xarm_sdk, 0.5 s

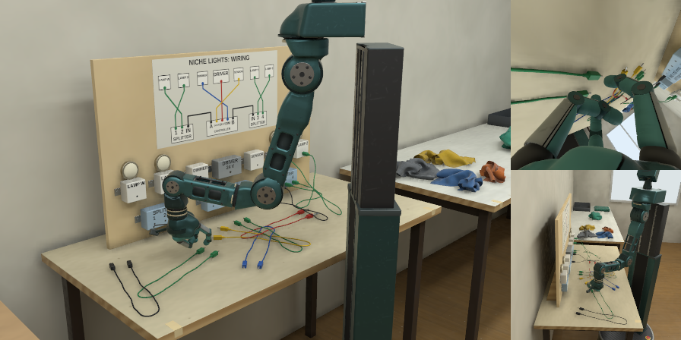R 391 -110 38, -31 -57 -76, -37 -67 64, 35, tips 0 30 107, 20 12 152, -21 12 152. Base. Camera 151 1479 735, 4 -96 -28, -100 -4 -1
arm.set_servo_cartesian([390.9, -109.7, 38.1, 139.9, -0.1, -28.5])
arm.set_gripper_position(200)
arm.move_thumb(0.0, 29.7, 106.6)
arm.move_index(20.4, 11.8, 152.2)
arm.move_middle(-20.5, 11.9, 152.2)
base.move(0.0, 0.0, 0.0)

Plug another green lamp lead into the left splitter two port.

arm.set_servo_cartesian([392.4, -113.0, 8.5, 139.9, -0.1, -28.0])
arm.set_gripper_position(196)
arm.move_thumb(0.0, 29.6, 106.7)
arm.move_index(20.4, 11.5, 152.2)
arm.move_middle(-20.2, 12.0, 151.9)
base.move(-0.1, 0.0, 0.0)
